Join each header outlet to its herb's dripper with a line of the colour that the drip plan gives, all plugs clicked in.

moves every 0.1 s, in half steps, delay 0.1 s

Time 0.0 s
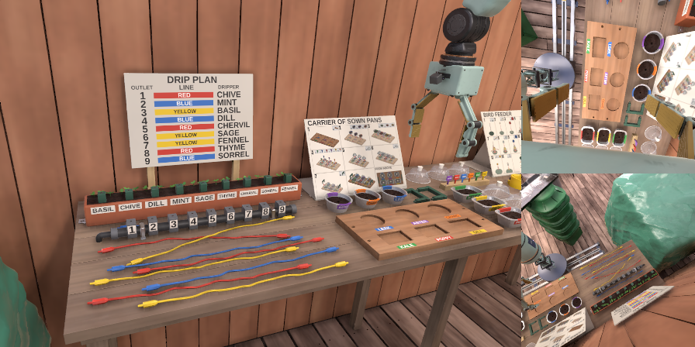C522 R635583519500600500466500594176e668404457

hold
B503500500
B512500500
B525500500
B538501500
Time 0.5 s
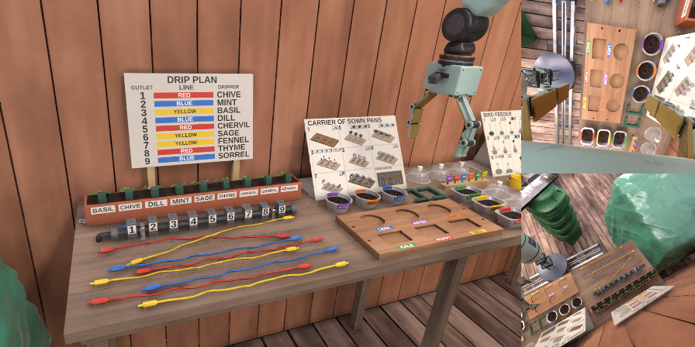C522 R632583518500600500466500594176e667404456

B548501501
B555500501
B560501501
B563501500
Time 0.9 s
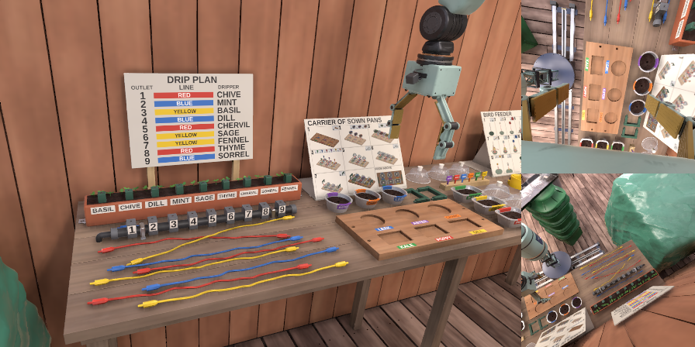C522 R612583510500600500466500594176e649404450

B562500500
B558501501
B551501501
B542500500
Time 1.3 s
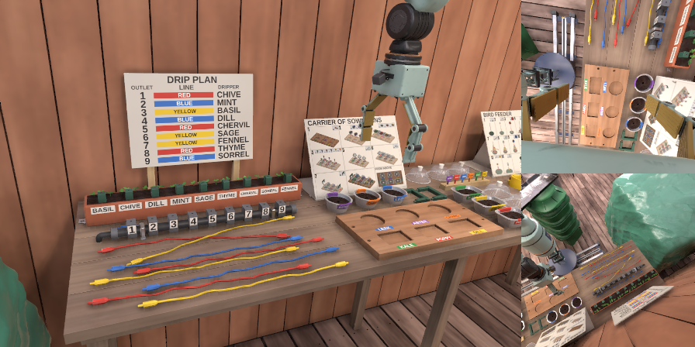C522 R588583501500600500466500594176e624404441

B532500500
B520500500
hold
hold
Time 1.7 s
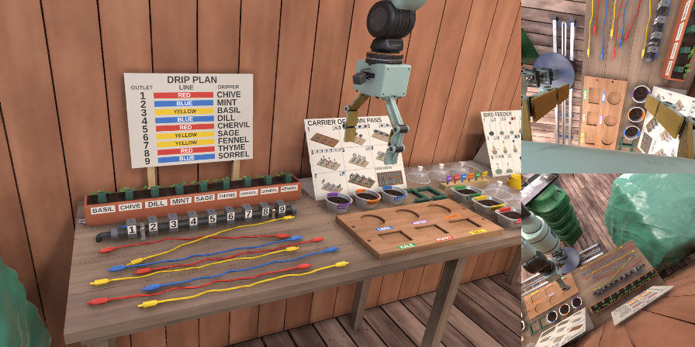C522 R576583497501600500466500594176e611404435

hold
hold
hold
hold
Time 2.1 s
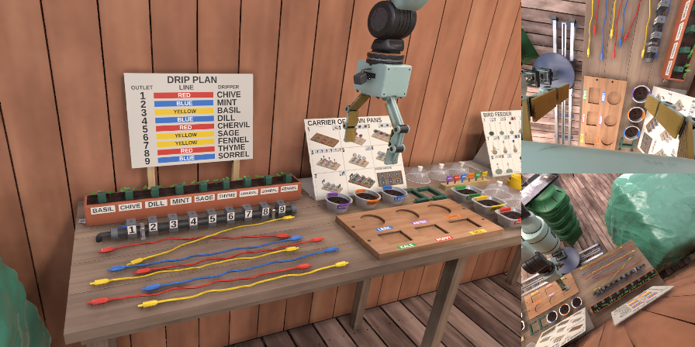C522 R577583497500600500466500594176e611404436

R485518489496498496460
R465538476492496490460
R448556467491498480460
R444560461491500470460
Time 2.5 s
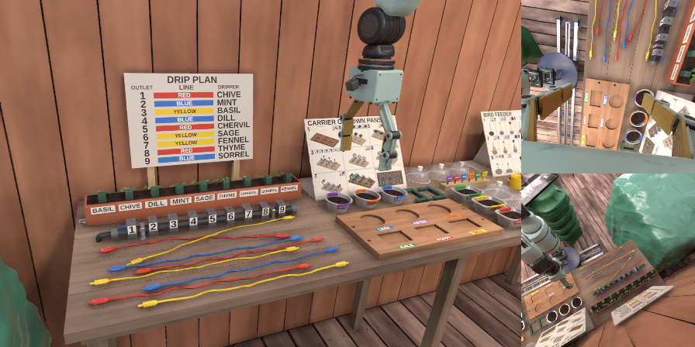C522 R572588494505600496465505593157e606407438

R442562461494500464460
R442564463498498462460
R446560461504498462460
R448558461508498462460
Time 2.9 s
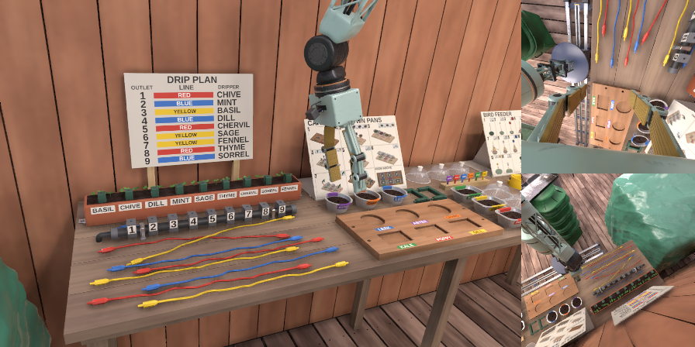C522 R561601486531595493468518593099e582421442

R450556465514496463460
R452554468518494465460
R453552470520492467460
R457552472522492469500
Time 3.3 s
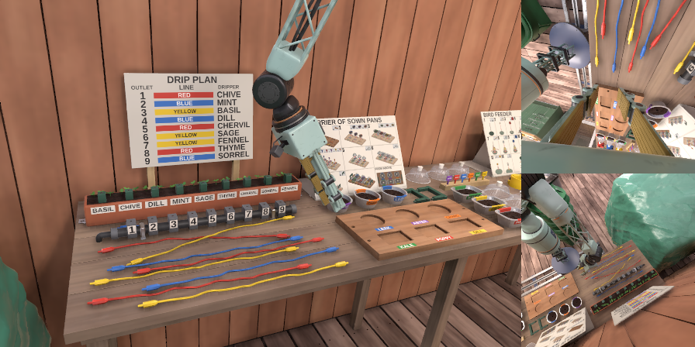C522 R550613478554584502470517594042e556439439

R459554474525490471500
R461552472527490471500
R463552474527488475500
R463556476525488479500
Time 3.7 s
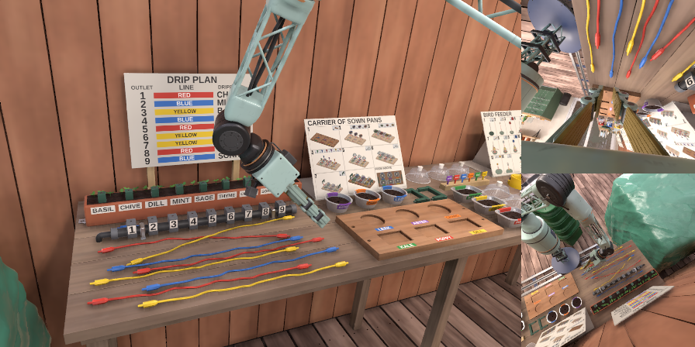C522 R542624473570569519467507594023e533459430

R471552479519490487500
R477546483
R488528491502496498500
hold
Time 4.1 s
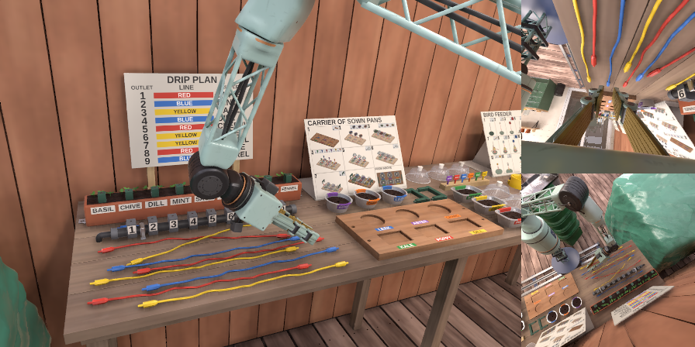C522 R536634469575559530463500593023e519476421

hold
hold
hold
R522506509
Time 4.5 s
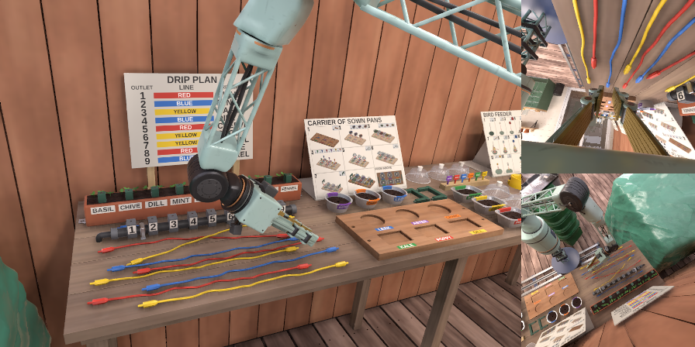C522 R535634469575559531462500592023e518478421

R545512516
R563518525502502498500
R567520525
R555530521
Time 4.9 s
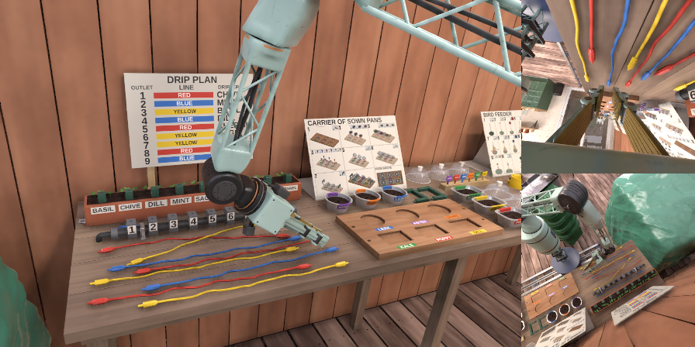C522 R545637473575558530463500593023e520478425

R541536514
R520536507
R510530504
R504516500
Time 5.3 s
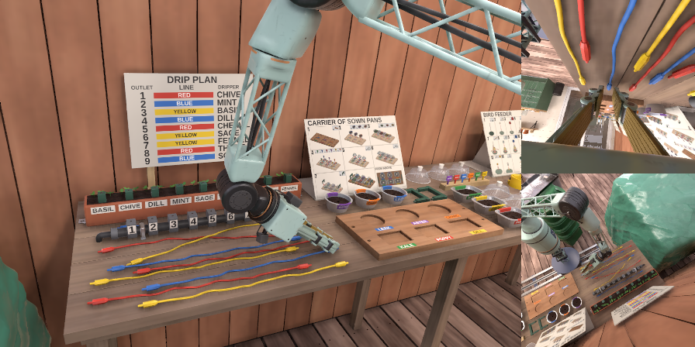C522 R552644475575558530463500593023e522482431

hold
hold
R498500500500500500476
hold
